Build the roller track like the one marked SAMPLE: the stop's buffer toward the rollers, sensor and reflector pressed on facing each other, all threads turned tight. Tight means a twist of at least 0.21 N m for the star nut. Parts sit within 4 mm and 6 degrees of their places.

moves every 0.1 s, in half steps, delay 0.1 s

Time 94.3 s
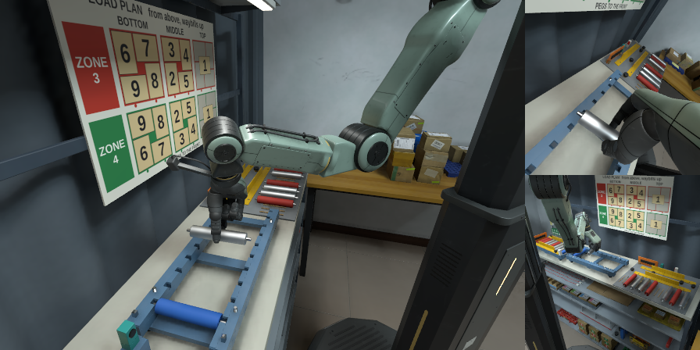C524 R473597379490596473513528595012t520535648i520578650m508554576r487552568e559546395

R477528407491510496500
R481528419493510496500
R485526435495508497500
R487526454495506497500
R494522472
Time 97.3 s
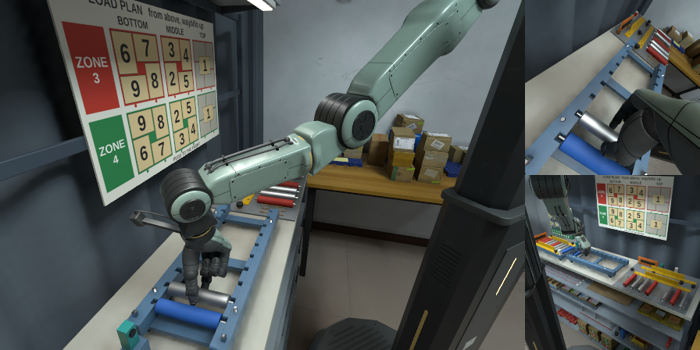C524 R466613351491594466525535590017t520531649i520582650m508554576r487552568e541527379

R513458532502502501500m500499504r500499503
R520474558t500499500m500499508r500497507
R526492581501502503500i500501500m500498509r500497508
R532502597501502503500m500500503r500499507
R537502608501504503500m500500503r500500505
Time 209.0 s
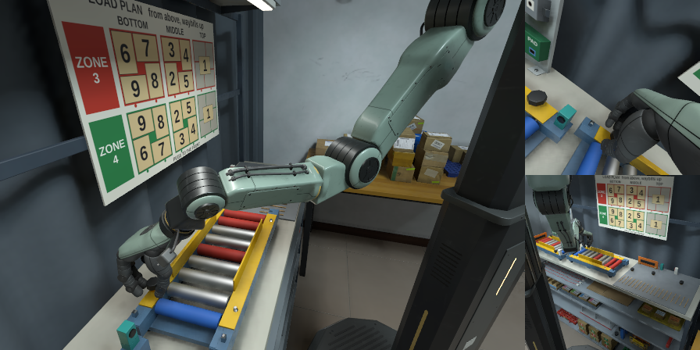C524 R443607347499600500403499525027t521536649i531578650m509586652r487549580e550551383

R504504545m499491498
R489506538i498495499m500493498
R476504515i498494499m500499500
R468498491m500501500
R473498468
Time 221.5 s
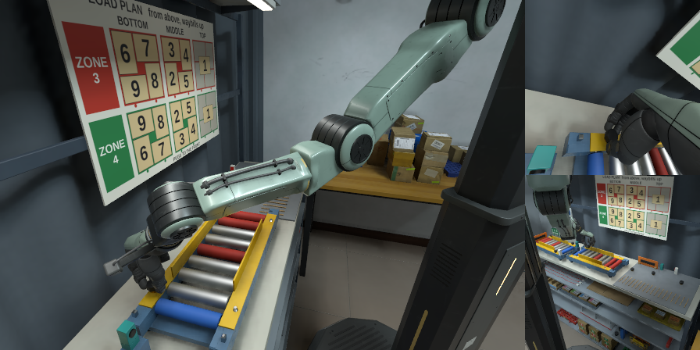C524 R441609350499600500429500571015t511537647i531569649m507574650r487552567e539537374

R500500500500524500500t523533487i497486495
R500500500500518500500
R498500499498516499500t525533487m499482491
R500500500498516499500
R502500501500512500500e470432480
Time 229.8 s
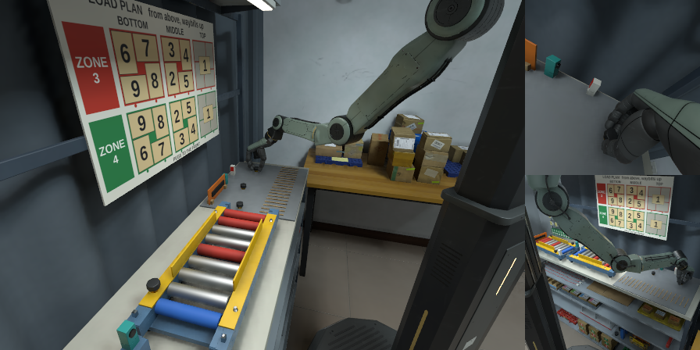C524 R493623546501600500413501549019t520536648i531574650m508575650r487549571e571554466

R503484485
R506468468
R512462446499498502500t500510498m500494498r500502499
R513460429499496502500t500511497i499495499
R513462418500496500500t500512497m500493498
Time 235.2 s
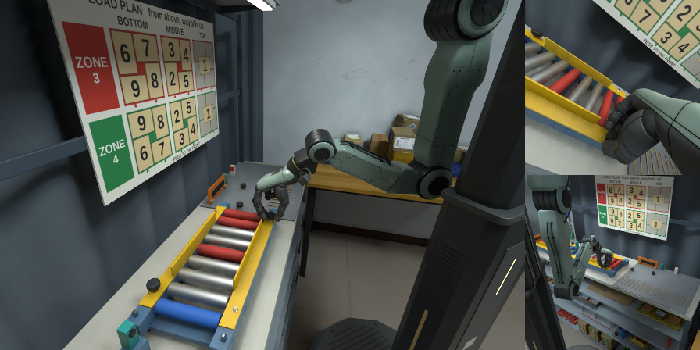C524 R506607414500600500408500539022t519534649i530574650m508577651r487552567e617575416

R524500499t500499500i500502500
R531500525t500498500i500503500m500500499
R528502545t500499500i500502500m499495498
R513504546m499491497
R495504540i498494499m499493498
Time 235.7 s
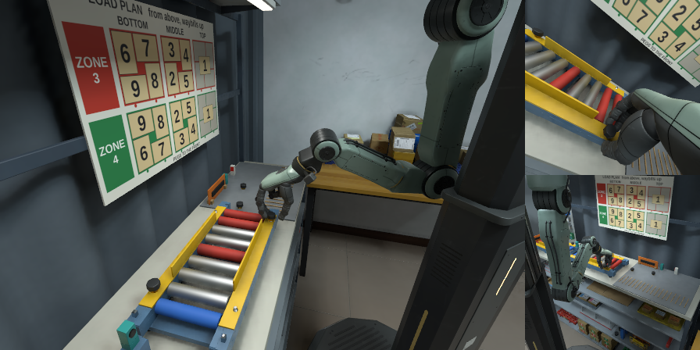C524 R509607417499600500408500538029t520533649i532584651m508579650r487552567e621575416

R479502517i498492499m500499500
R466500494i499497499m500502501r500499501
R468500472i500501500r500498505
R478498457m500502500r500497507
R492500454t508507500
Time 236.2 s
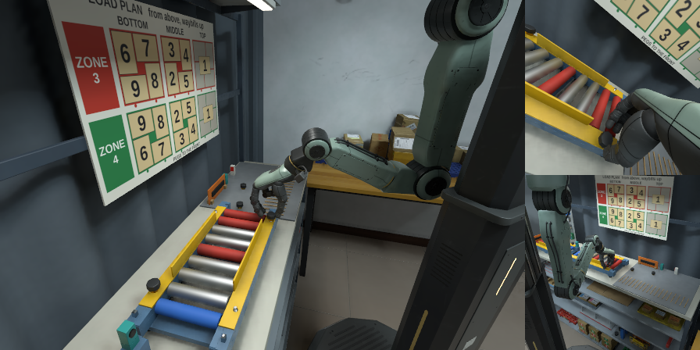C524 R504607418501600500408501539033t512526649i530577650m508578650r487550571e616576415

R506500461t509511499
R523502484t505508499
R533500507t500501500r500500502
R534500529i501501500r500500503
R527502544t498498500m500495499r500500503
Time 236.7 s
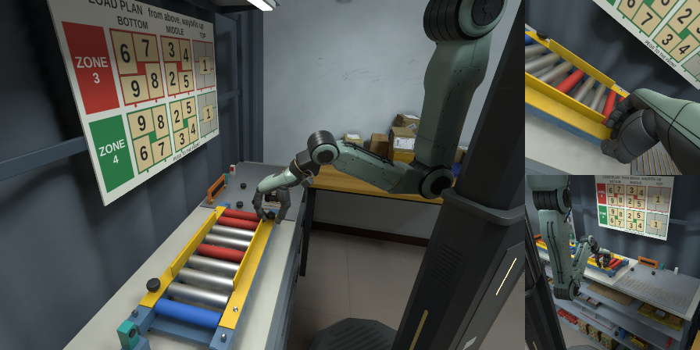C524 R508607413500600500408500539027t521535649i530578650m509586651r487549576e618575416

R509502544m499491498
R494504539i498494499m500494498
R478502519i498493499m500499500
R467500495500500500500m500501500
R468500472i500501500r500500501
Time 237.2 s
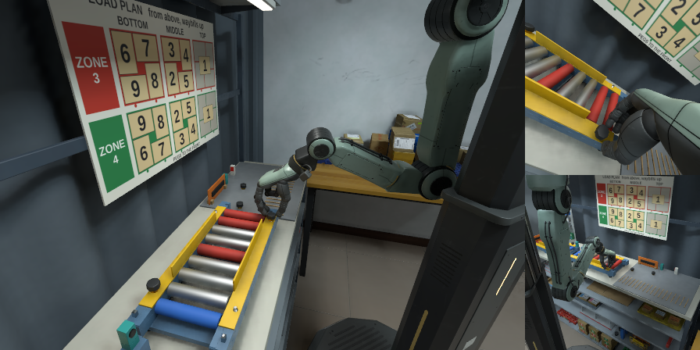C524 R507608421500600500408500539025t520533648i530578650m508578650r487549578e619575415

R478500457i500501500m500501500
R492500454t508506500
R506500461t510511499
R521502483t506509499
R533500507t501502500
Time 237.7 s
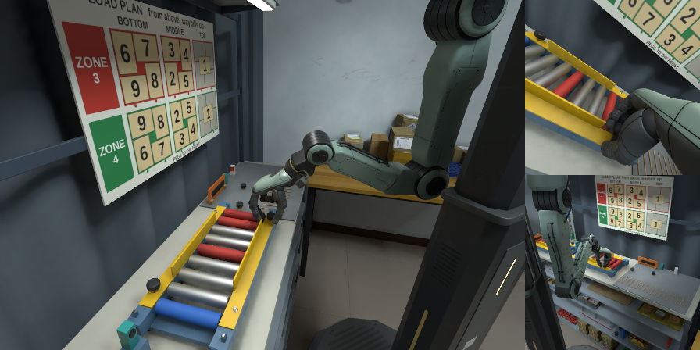C524 R505608411500600500408500539025t521534648i530578650m508579650r487549579e615576416

R534500529t498499500r500500501
R527502544t498498500m499495499
R509502544m499491498
R495504537t499499500
R478502519i499493499m500499500
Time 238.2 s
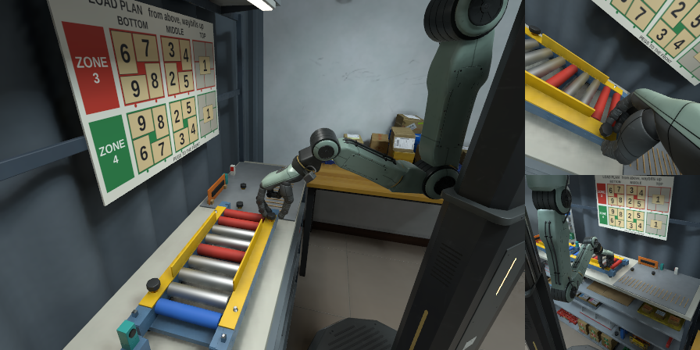C524 R509607419500600499408500538028t520534648i532584651m508579650r487549580e622575415

R467500495m500501500
R468500472i501500500
R478500457i500501500
R492500454t508506500
R506500461t511511500
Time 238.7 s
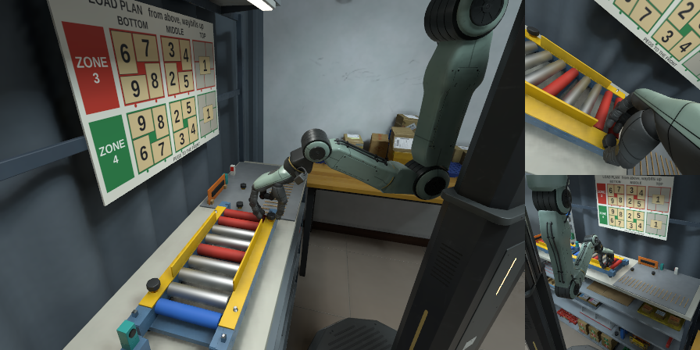C524 R504608415501600500408501538034t513526649i531578650m508579650r487549580e615576415

R521502483t507509499
R533500507t501502500
R532500528t498499500
R527502544t497498500
R509502544m500491498
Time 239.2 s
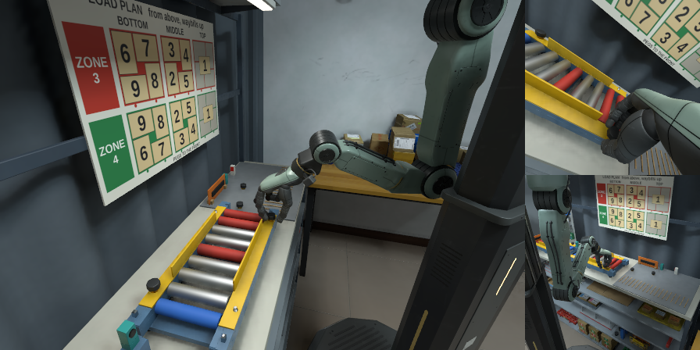C524 R508607414499600500408500538027t521535649i531578650m508586651r487549580e620575416

R495504537
R478504519t500499500i499494499m500499500
R467500495m500501500
R470500473
R478500457t502502500i500501500
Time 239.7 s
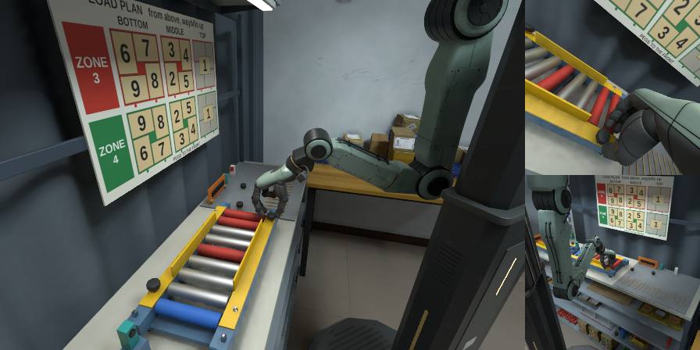C524 R505608420500600500408500539029t515530649i531578650m508578650r487549580e617575415

R490498453t508506500i500501500
R505500460t510511499
R523502484t506509499
R533500507t500502500
R534498529t498499500
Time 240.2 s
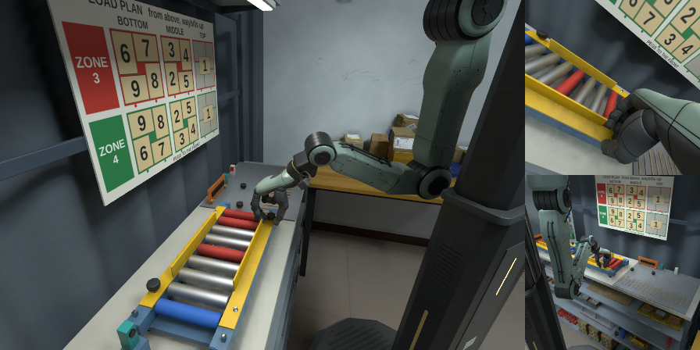C524 R505608411500600500408500539024t521535648i531579650m508579650r487549580e617575416

R527502544t498498500
R509504544t499498500m499491498
R495504537i499494499
R478502519i499493499m500499500
R467500495m500501500
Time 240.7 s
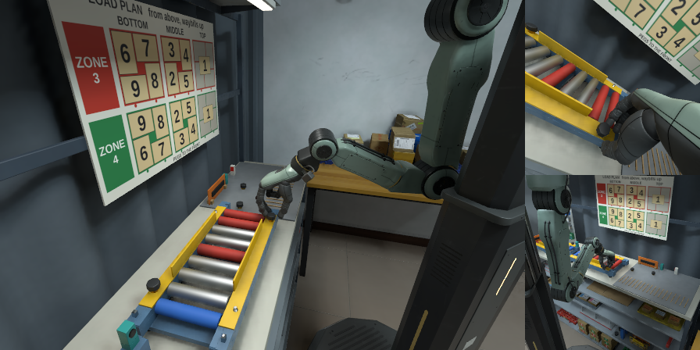C524 R508608421500600499408500538025t520534648i531579650m508577650r487549580e621575415

R468500472i499500500
R478500457i500501500
R492500454t508506500
R506500461t510511499
R521502483t506509499
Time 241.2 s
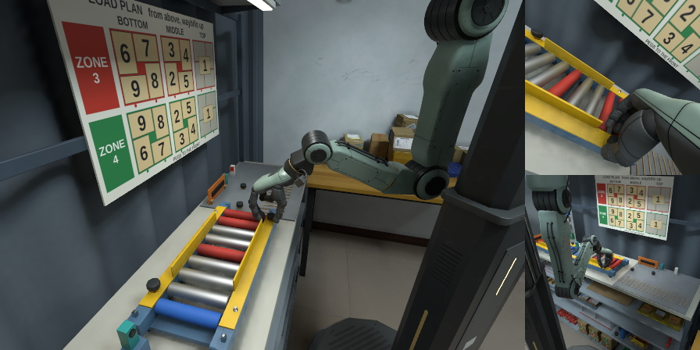C524 R504608413500600500408500538028t519531649i531578650m508578650r487549580e615576415

R533500507t500502500
R534498529t498499500
R527502544
R509504544t499498500m499491498
R495504537
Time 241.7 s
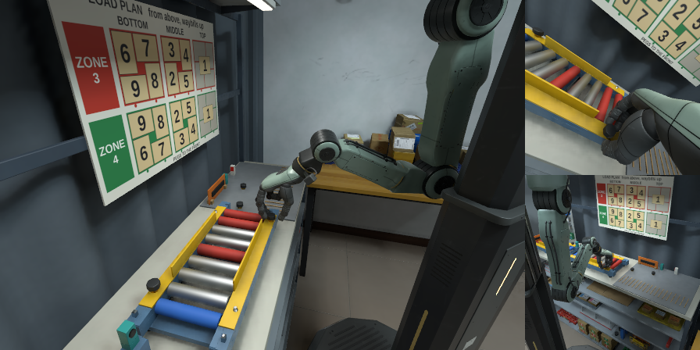C524 R509608417499600499408500538029t520534648i532584651m508580650r487549580e622575416

R479502517i498494499m500499500
R469500499m500501500
R476500494
Rt501502500i500501500
Rt503505500
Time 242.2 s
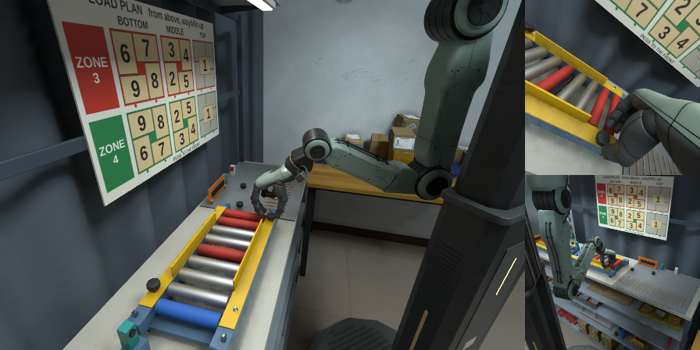C524 R505608420500600500408501539030t517529649i530578650m508578650r487549580e617575415

Rt504506500
R495500497t505507499
R488500478t505508499
R483502460t506508499
R490500453t510510499
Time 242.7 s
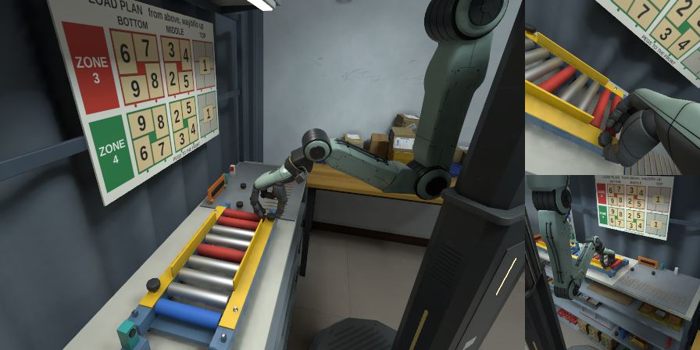C524 R505608419501600500408501538031t513529649i530579650m508579650r487549580e616576415

R503500459t512514498
R521502483t507511498
R533502507t499499500
R534498529t496495501
R527502544t495494501
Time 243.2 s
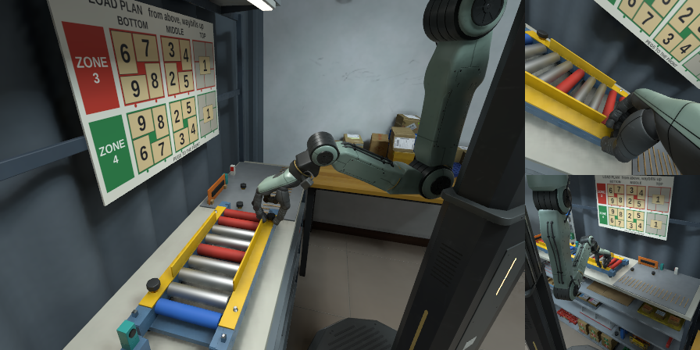C524 R507608412500600500408500538022t524539648i530579650m509583651r487549580e619575416

R509504544m499491498
R495504537i499494499
R478502519i499493499m500499500
R467500495m500501500
R468500472i501500500
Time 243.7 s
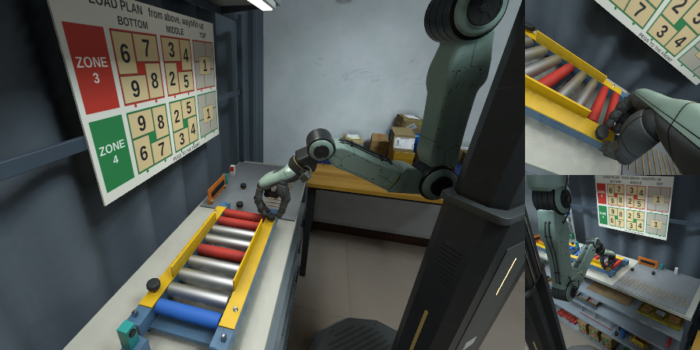C524 R507608421500600499408500539025t519533649i530578650m508578650r487549580e620575415

R478500457i500501500
R492498454t508506500
R506500461t511511499
R521502483t506509499
R533500507t500502500
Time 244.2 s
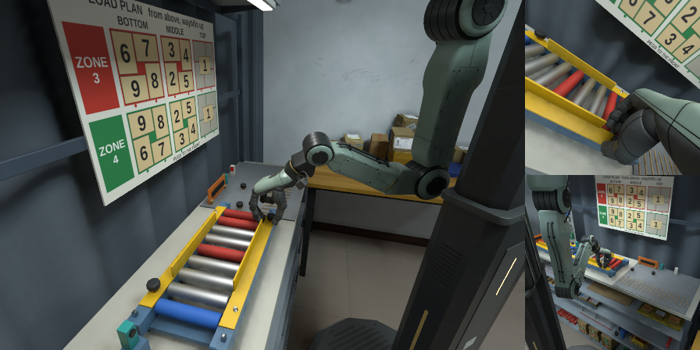C524 R505608411500600500408500539025t521534648i530578650m508579650r487549580e615576416

R532498528t498499500
R527502544t498498500
R509504544t499498500m500491498
R495504537
R478502519i499493499m500499500
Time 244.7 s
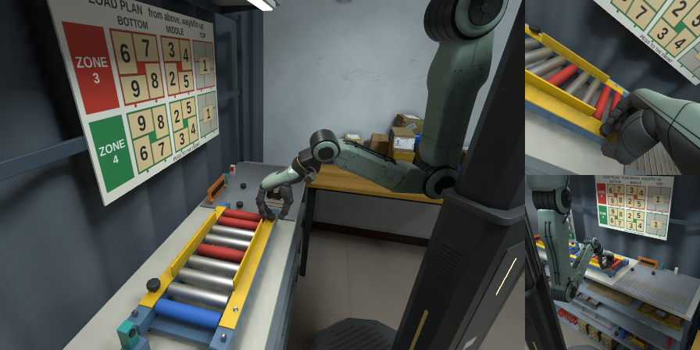C524 R509608418500600499408500538028t520534648i531584651m508579650r487549580e622575415

R467500495i500497500m500501500
R470500473i501500500
R478500457i500501500
R490500453t508506500
R505500460t510511499
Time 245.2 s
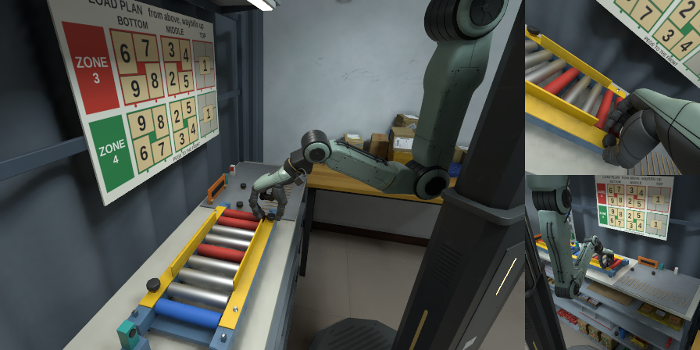C524 R504608415500600500408500538034t514525649i531578650m508579650r487549580e615576415

R523502484t506509499
R533500507t500502500
R534498529t498499500
R527502544t497498500
R509504544t499498500m498491498
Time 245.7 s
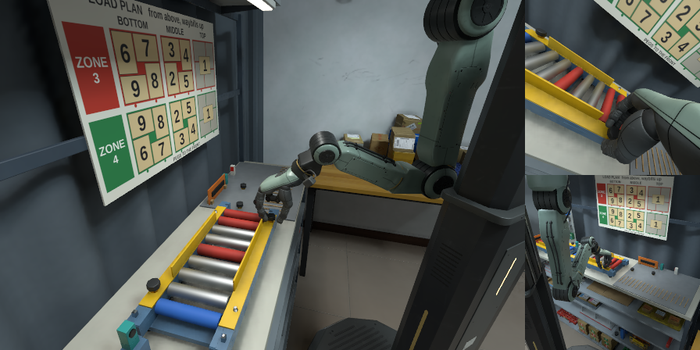C524 R508608414500600500408500538028t521535648i530578650m509587652r487549580e621575416

R494504542m499493498
R479502522i499493499m500499500
R467500495
R469498470i500500501
R478498457i500501500m500501500
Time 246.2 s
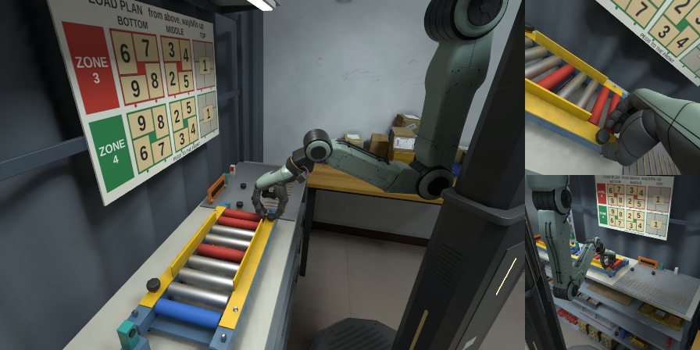C524 R505609420500600500408501539029t515530649i531577650m508578650r487549580e618575415

R490498453t508505500i500501500
R506500458t513509500
R522500481t509510499
R533500505t502503500
R532500528t498499500
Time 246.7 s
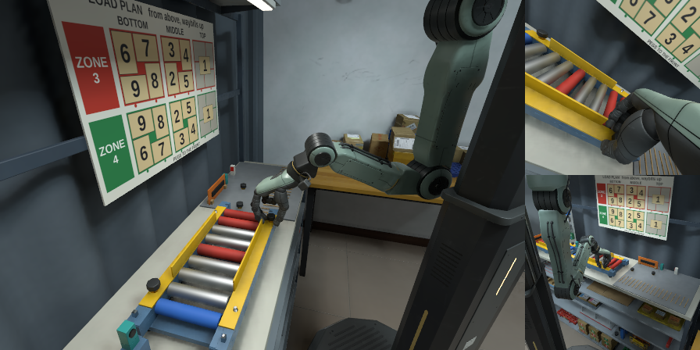C524 R506609411500600500408500539025t522535648i531578650m508579650r487549580e617575416

R527502544
R510502547m499491498
R494504542m500492498
R478502519i498493498m500498499
R467500495i499497499m500501500
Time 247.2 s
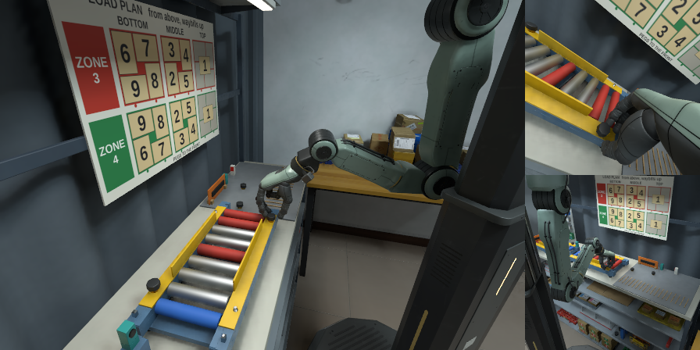C524 R508609421500600499408500538025t520534648i531579650m508577649r487549580e621575415

R468498472i500499500
R478498457500498500500i500501501
R496498455499486502500t508505500
R512500463499472502500t516508501
R515500484501468503500t511510499
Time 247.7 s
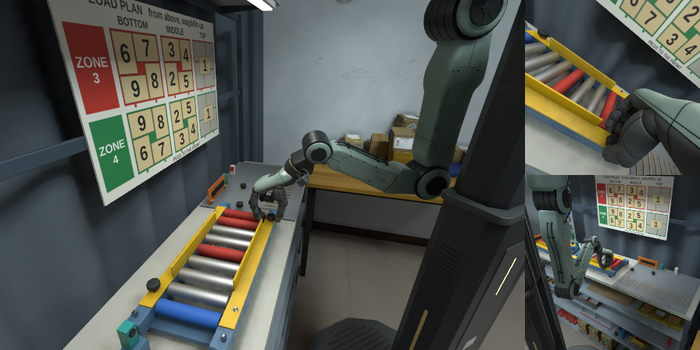C524 R505608413500600500405500531029t517530649i530579650m508578649r487549580e616576415

R511500502499466502500t502503500
R508500513498466499500t498499500
R505498515500466500500t497498500
R501500513500466500500
R500500512500468500500t499499500
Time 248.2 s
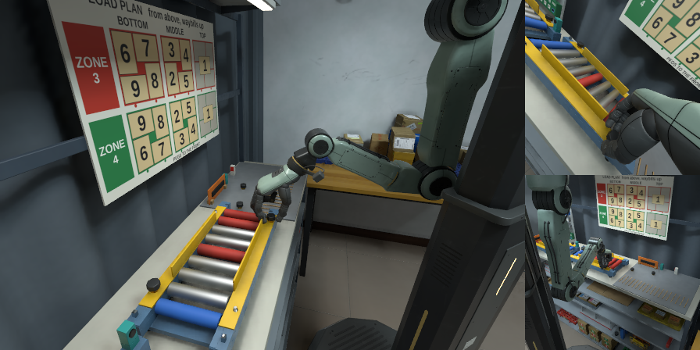C524 R507609414500600500400500499026t520534649i530579650m508579650r487549580e620575414

R500500512500466500500
R500500507500466500500t499500500
R499500504498466499500
R499500502498470499500
R500500500500482500500
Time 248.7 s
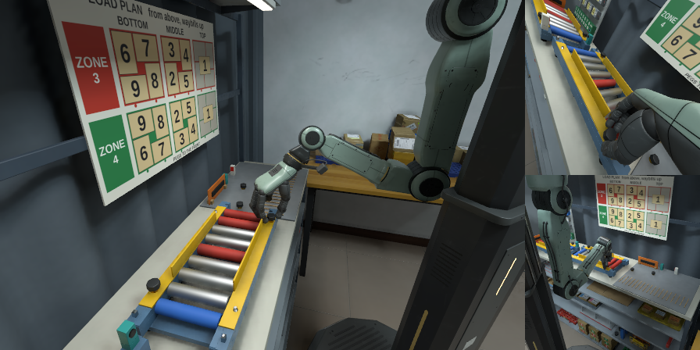C524 R507608417500600500406500467026t519533649i530579650m508579650r487549580e615576413

hold
hold
R500500500500500500500t500502500i500497499m500499500
R498500499500502500500t500505500i500493499m500495500
R498500499500516500500i500494500
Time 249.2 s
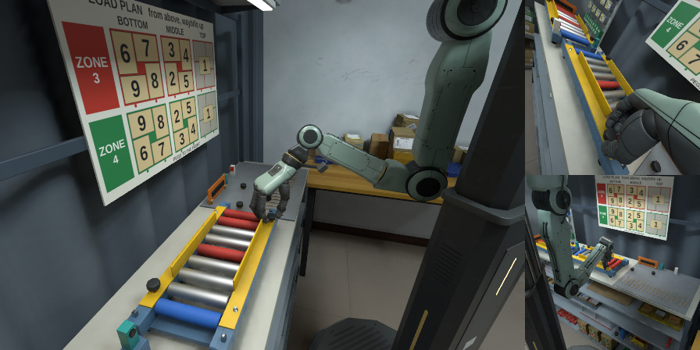C524 R507609416500600500407500462024t519534649i530577650m508578650r487549580e613576414

R498500499500530500500t500499500i500501500m500495500
R500500500500534500500m500495500
R500500500500536500500t501503500i500499500m500501500
R501500498500536500500t502515496i499492498m500495497r500500498
R501500498500536500500t503527492i498486496m499490495r500500496
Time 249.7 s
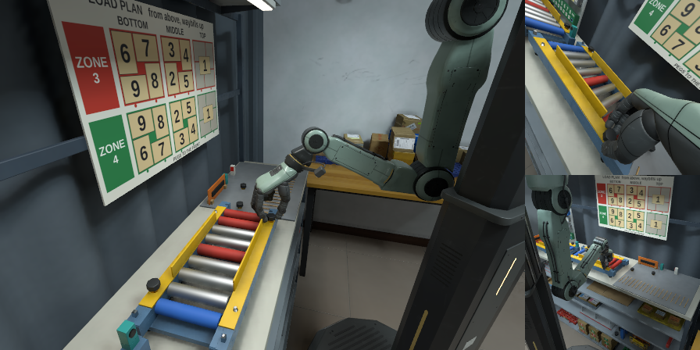C524 R506608416500600500400500490022t519533649i531575650m508574650r487549580e617575413

R499500497500536500500t505535487i498483494m499485493
R498500499502536501500r500500497
R498500499502536501500t508530489i498486495m499486494r500500497
R498500499500536500500t510533488i497486495m499484493r500500497
R498500499500536500500r500500497
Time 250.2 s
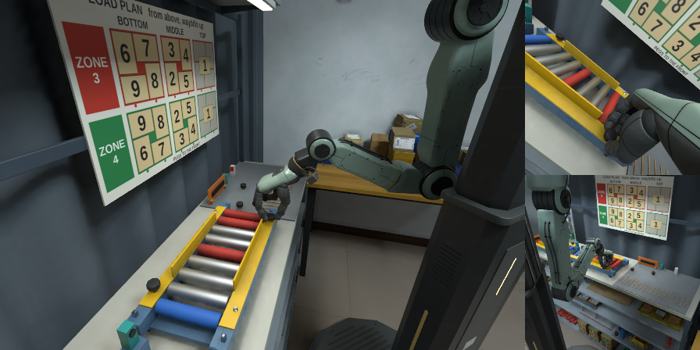C524 R507609416500600500402500521016t514537648i532571649m508573649r487549575e620575415

R498500499500536500500t513532488r500501497
R498500499500536500500r500501497
R498500499500536500500
R497500498499536497500t515532488r500501497
R496500499499538497500
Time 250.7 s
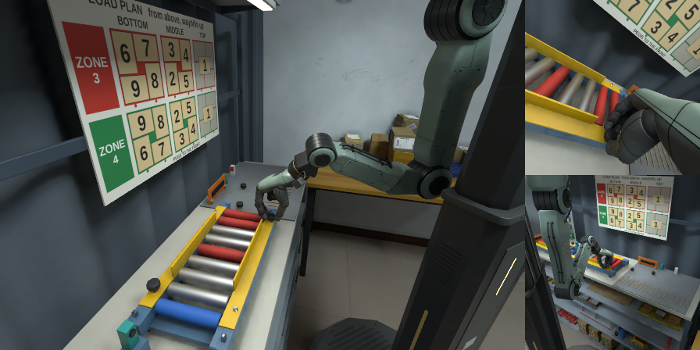C524 R507609416499600500416499555015t512537648i532571649m509574649r487550570e617575416

R497500501500538500500t517532488r500501498
R498500499500538500500t518533487r500501499
R497500501499538497500
R497500501499538497500t520533488i496487495m498483492
R497500501501538498500
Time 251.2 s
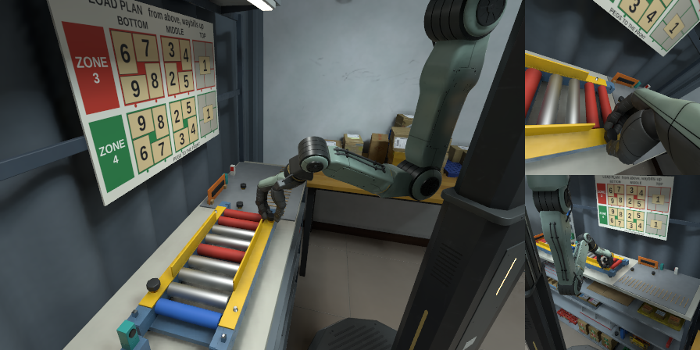C524 R506609416500600500440500580015t510538647i532569649m509574650r487552567e609576415

R497500501501536498500t523533487
R499500502498524499500
R499500502498510499500t524534487
hold
Rt525534486m499482491
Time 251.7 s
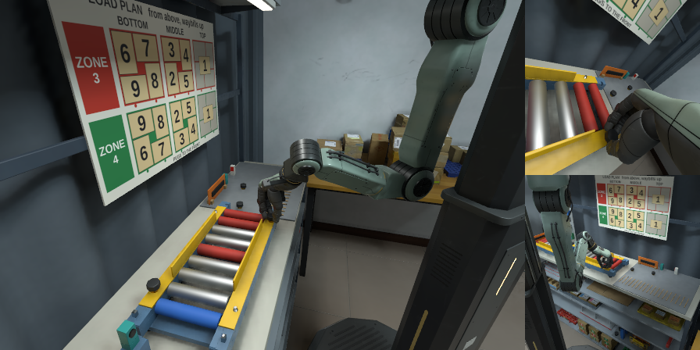C524 R506609416499600500456500590015t510537648i531569649m507574650r487552567e603576413

Rt518526492i498491497m500486494
Rt507509498i499497499m500495498
R499500502498502499500t500499500i500501500m501500500
Rm500501500
R502500501t501500500i500501500
R502500501500502500500t501500500i500501500m500501500
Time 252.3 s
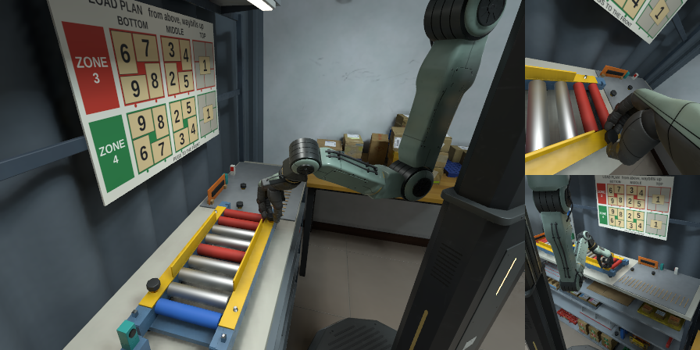C524 R506609416500600499456501590019t509535648i531571649m508576650r487552567e603576413

R500498500t501498500i500503500m500503500
R500484500t505494500i499508500m500507500r500499504
R498466506500498500500t508492500i499512500m500509500r500498506
R492458535500486500500t507491501i500513501m500510500r500499506
R482460565498474499500t505492501i500511501m500510500r500499507
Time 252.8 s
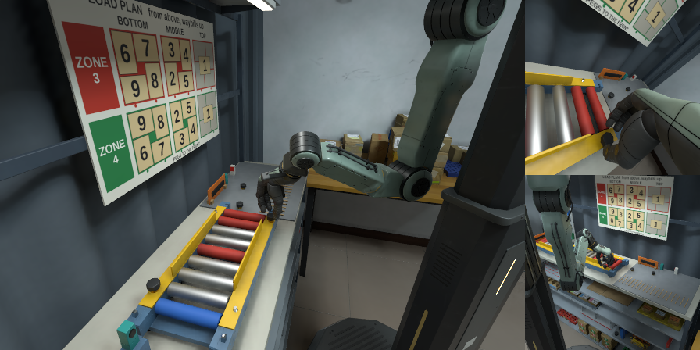C524 R506604417500600499455500589036t515528648i530581649m508584650r487550572e602576413

R476466585498466499500m500506500r500499506
R473474590500464500500m500502500r500499505
R469484592502462501500
R466494592502462501500t501500500i500501500
R464506596502464501500
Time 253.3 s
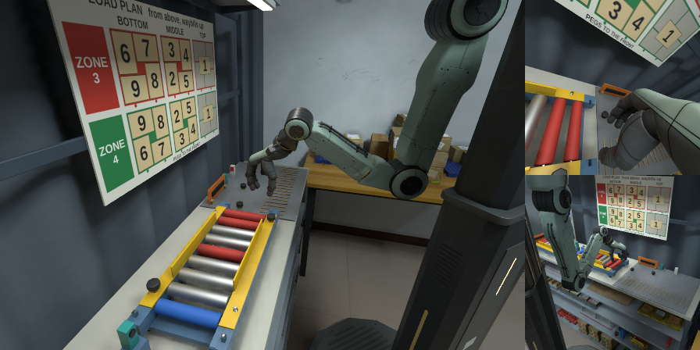C524 R499597441501600498428502570050t519521649i530590650m508591650r487549579e601576415

R461518601502464501500
R460526605502466501500
R462532606502470504500
R463538605502474504500
R464542603501476503500
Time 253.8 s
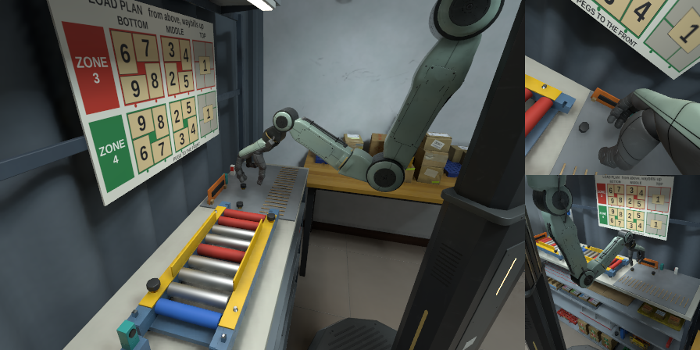C524 R489603469501600499410501544050t519522649i530591650m508591650r487549580e591574423

R463544600501478503500
R468542594501482503500
R474538581502486501500
R481528559502490501500
R488518537
